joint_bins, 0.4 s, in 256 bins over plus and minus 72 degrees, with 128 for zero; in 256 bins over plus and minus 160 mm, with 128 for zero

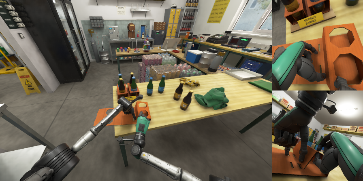R joints 17 17 -65 85 -79 -76 114, 494 -50 63, 86 -12 -50, 47 -24 85, 0, tips 17 39 106, 19 55 105, 6 45 62, -10 43 56, -22 42 51. L joints 36 10 -45 79 16 -75 70, 534 2 29, -13 -34 -93, -91 -34 24, 44, tips 13 -8 125, 15 -90 126, 6 -44 69, -10 -40 61, -21 -39 56. Torso joints 342. Base. Camera 104 -3 593, 79 -3 -61, -4 -100 0

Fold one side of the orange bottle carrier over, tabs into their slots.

128 125 128 125 127 127 130 0 128 128 128 128 128 128 128 128 128 128 128 128 128 128 128 128 129 127 129 128 129 126 131 128 130 128 128 127 128 128 128 129 128 127 129 127 128 129 128 128 128 128
